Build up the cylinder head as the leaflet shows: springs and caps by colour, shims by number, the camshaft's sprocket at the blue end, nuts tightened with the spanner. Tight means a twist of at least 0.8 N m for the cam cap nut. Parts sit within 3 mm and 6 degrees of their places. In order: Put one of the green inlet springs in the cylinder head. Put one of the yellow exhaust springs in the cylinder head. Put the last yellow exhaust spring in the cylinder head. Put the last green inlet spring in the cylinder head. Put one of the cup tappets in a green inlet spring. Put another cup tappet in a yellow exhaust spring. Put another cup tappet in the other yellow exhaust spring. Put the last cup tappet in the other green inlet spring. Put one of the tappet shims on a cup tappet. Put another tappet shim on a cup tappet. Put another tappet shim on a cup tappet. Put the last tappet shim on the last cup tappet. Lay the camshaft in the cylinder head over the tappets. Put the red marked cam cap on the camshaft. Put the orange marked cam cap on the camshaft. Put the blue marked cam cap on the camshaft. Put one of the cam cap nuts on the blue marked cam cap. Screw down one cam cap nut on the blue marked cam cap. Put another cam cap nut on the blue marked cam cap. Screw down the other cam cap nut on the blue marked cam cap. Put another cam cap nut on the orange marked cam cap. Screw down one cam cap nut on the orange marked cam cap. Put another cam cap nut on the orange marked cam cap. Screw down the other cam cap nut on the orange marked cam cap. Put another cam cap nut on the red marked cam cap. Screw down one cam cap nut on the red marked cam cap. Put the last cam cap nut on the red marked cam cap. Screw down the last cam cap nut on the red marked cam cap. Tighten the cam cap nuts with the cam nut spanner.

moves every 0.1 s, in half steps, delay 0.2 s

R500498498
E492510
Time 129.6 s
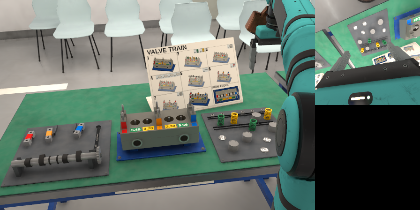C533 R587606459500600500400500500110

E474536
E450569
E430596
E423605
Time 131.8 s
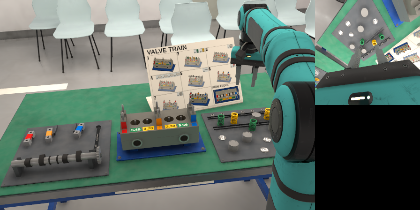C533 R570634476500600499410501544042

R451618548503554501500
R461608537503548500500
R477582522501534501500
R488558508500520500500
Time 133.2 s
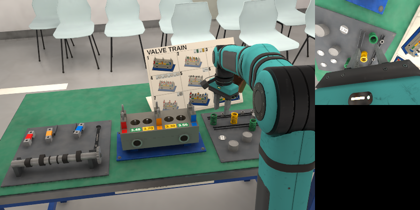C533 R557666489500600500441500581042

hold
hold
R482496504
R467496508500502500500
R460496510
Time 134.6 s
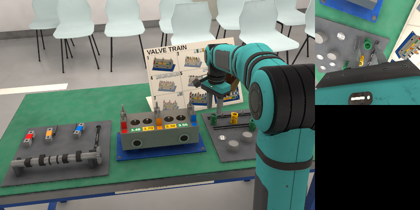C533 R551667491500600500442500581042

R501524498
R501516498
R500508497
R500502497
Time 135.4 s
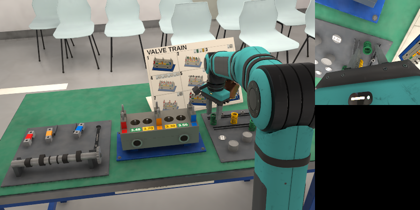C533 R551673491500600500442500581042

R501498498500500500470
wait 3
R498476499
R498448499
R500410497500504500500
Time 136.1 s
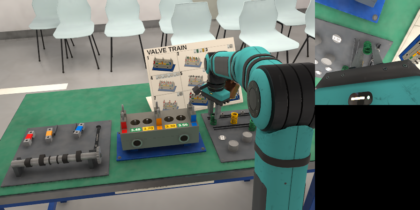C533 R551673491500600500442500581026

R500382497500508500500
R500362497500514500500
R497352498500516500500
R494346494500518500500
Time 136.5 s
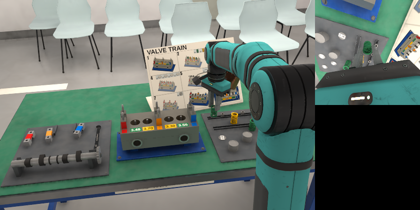C533 R550657491500600500444500583026

R491346492500518500500
R485352489500518500500
R477364483500518500500
R455388469498516499500
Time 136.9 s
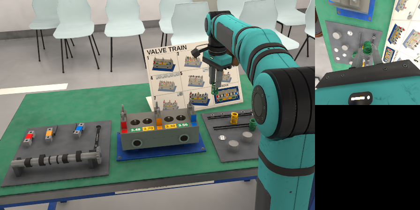C533 R549630490500600501454500589026

R433410455498516499500
R410424441500516500500
R400432433499516502500
R402460431499516502500
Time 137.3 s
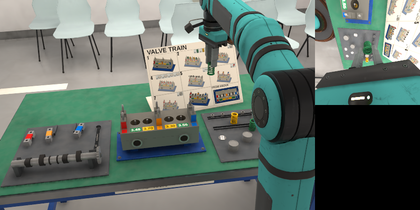C533 R541611485501600500464500593026

R409498439499516502500
R425552451499516502500
R441596460499516502500
R462628471499516502500
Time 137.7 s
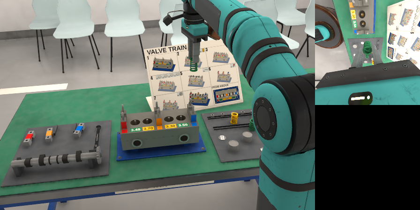C533 R523605473501600500473500596026

R476640480500518500500
R486634489500518500500
R493620493500516500500
R497588495
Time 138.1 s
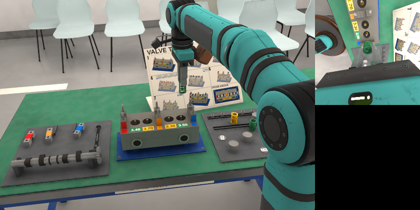C533 R516628469500600500484500599026

R500558496
R500526498
R502510498
hold
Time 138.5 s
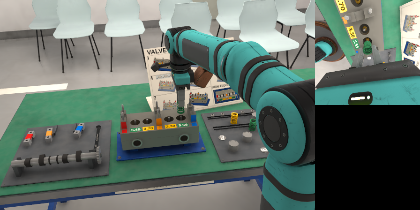C533 R516644468500600500489500599026

hold
R500496498
R500500498
R500516496500502500500
R500536496
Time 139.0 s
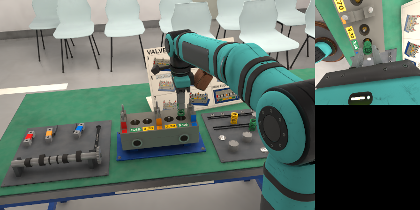C533 R516645468500600500489500599026

R500550496
R500554498
R500542498
R502530498
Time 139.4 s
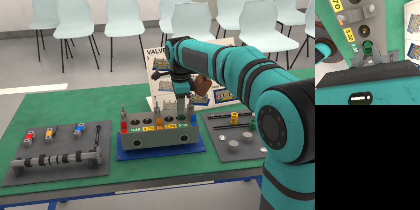C533 R515653468500600500490500600026

hold
R502504498
hold
hold
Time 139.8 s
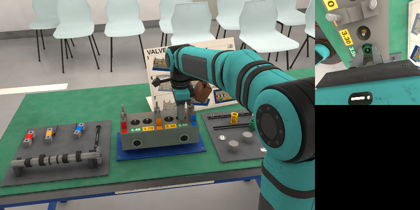C533 R516657468500600500490500600026

R500500498500500500512
hold
hold
hold
hold
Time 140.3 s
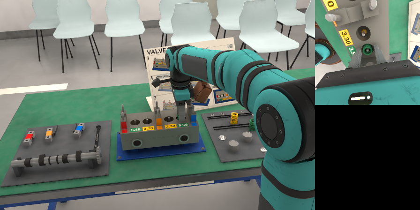C533 R515657468500600500490500600038

hold
R502474498
R504448500
R516414506
R531400511500500500504
R562412524
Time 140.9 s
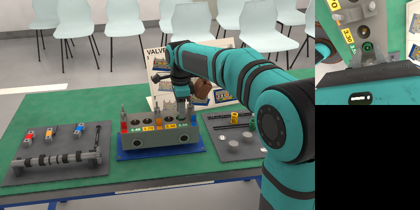C533 R516650468500600500490500600038

R591442535
R616486548
R629520553
R633548554
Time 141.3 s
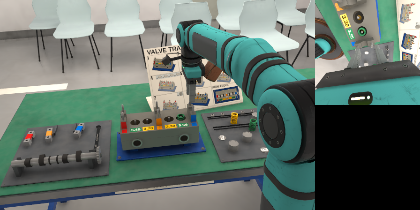C533 R530638474500600500490500599042

R631562552
R628572549
R624578549
R608582543
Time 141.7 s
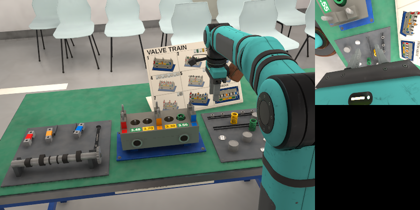C533 R553648484500600499490501599042

R589582535
R558568522
R533550511
R512528503
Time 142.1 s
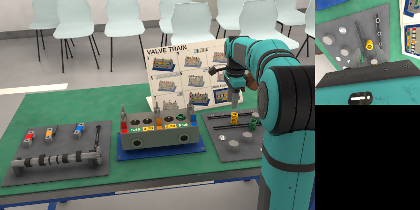C533 R570662491500600499490501600042

hold
R500500498502500500500
hold
hold
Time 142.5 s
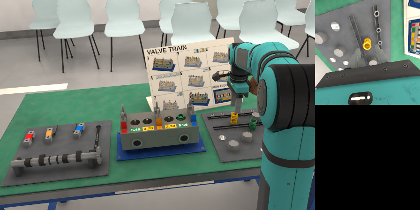C533 R572666492500600500490500599042

R500512498
R500526496
R500534496
R500532496
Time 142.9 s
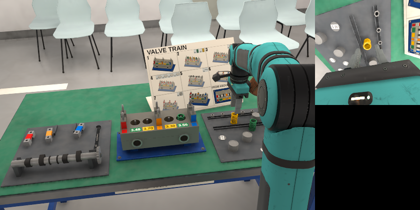C533 R572668492500600500490500599042

R500524498
R500516498
R498508498
hold
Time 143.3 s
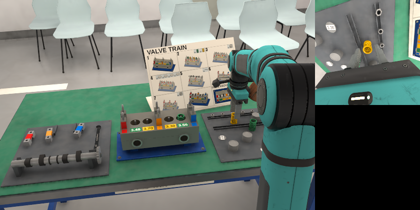C533 R572673491500600500490500599042

hold
hold
R500498498500500500460
R500498498500500500460
R500498498500500500461
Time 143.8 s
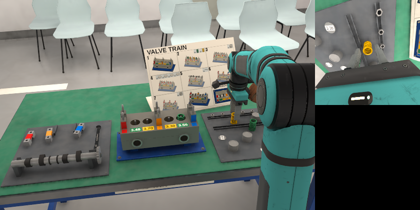C533 R572674491500600500490500599042

hold
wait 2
R498474498
R496444498
R485404492
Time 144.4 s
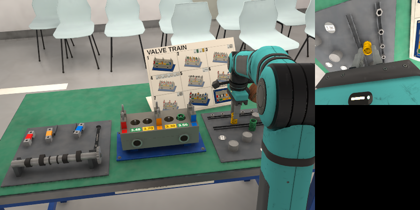C533 R572674491500600500490500599025

R467378487
R442368478
R417372469
R393386461
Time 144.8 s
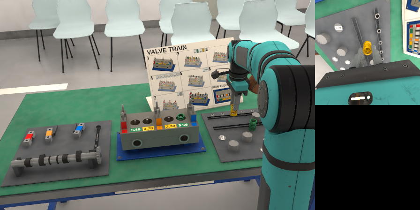C533 R568657490500600500490500600025

R378402455
R368418451
R361432448
R355448445
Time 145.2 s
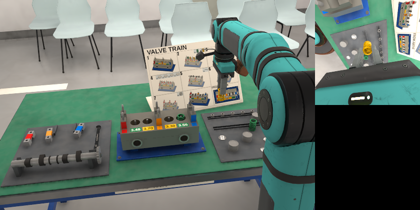C533 R549637483501600500490500600025

R353462445
R355490447
R366518450
R394558459
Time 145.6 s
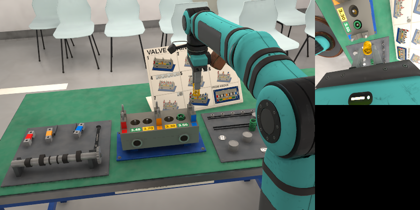C533 R524628474501600500490500600025

R427584470
R461584484
R483564492
R496532496
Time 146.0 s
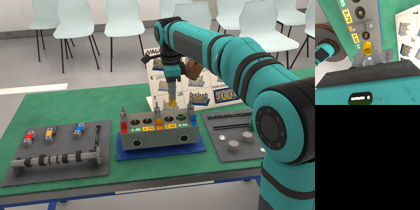C533 R506639467500600500490500599025

hold
hold
hold
hold
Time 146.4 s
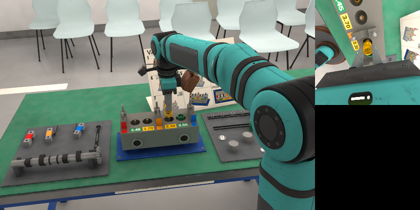C533 R504645467500600500490500599025

R500520498
R500540498
R502554500
R502552498
R502542498
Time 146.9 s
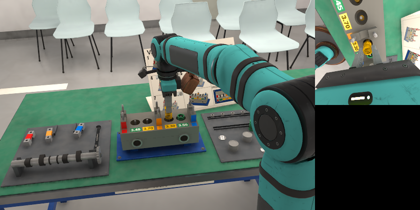C533 R504650467500600500490500599025

R500528496
R500514498
hold
hold
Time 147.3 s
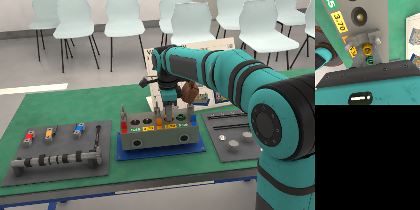C533 R504657467500600500490500599025

R502498498
hold
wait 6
R500498498500500500513
hold
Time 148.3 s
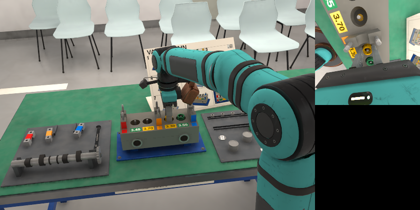C533 R504657467500600500490500599025

hold
R502496498
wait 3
R502476498
R506454501
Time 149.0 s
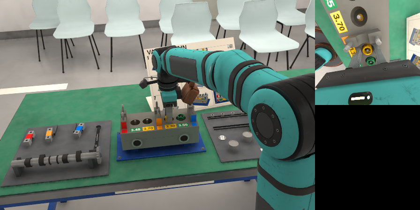C533 R504657467500600500490500599038

R522424504
R541410510
R574414520
R602434529500500500505
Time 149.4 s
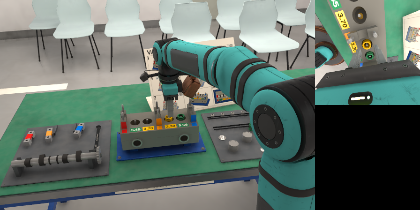C533 R507646468500600500490500599038

R627464535
R641484541
R649506541
R649518541
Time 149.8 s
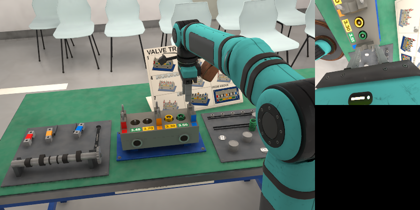C533 R528638474499600500490500599043

R649528542
R647534541
R647540541
R645542541
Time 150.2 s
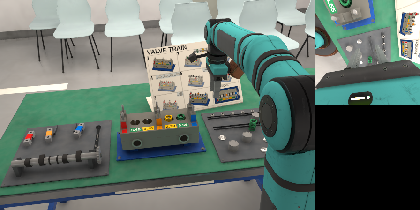C533 R554642482499600500490500599043

R645544539
R643548539
R643552539
R637558538
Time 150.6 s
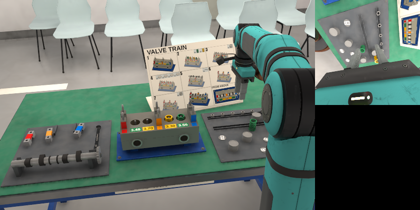C533 R580650489499600500490500599043

R625560535
R606560529
R572554519
R541542510
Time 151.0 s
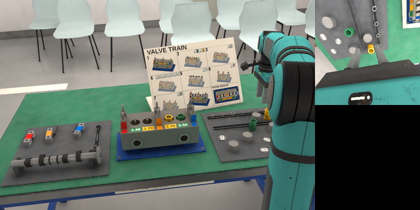C533 R603660496499600500490500599043

R516524504
hold
hold
hold
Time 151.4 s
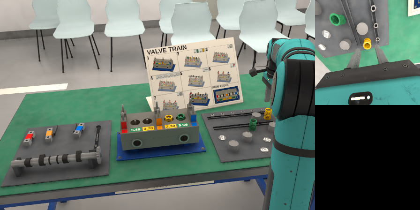C533 R608666497499600500490500599043

hold
hold
hold
R496498498
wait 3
R498510498
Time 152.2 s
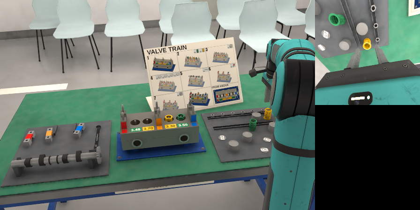C533 R608666497500600500490500599043

R498524496
R498532496
R498530498
R498524498
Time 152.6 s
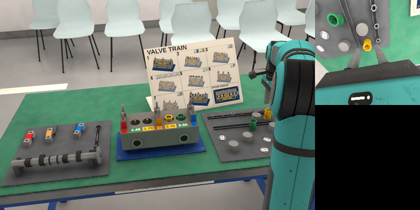C533 R608670497500600500490500599043

R498518498
hold
hold
hold
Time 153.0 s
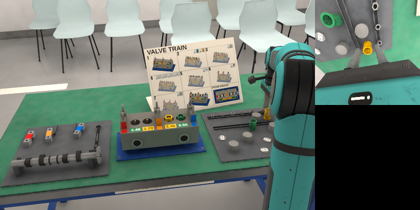C533 R608674497500600500490500599043

R498498498500500498460
R498498498500500498460
R498498500500500500460
R498496500500500500474
hold
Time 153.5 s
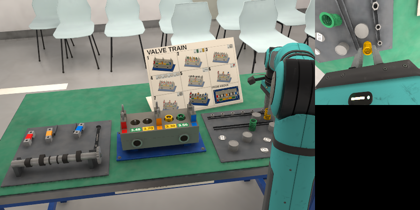C533 R608674497500600500490500599026

hold
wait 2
R496476498
R488452495
R463424488
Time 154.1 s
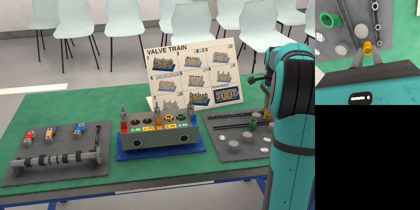C533 R608674497500600500490500599026

R434410481
R402408474
R383414468
R371424465
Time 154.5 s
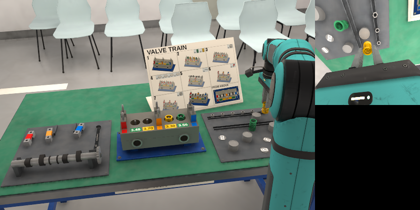C533 R600661495501600500490500599026

R367430464
R365434464
R363438462
R361440462
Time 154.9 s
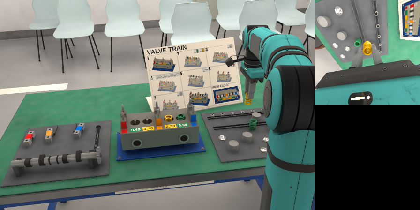C533 R577648489501600500490500599026

R359444462
R359446462
R359450462
R359452461
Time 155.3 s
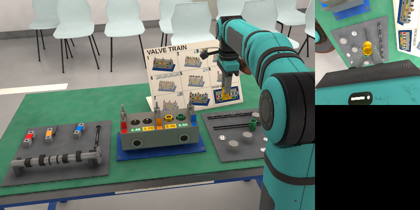C533 R553637483501600500490500599026

R357458461
R355464461
R353470461
R353482461
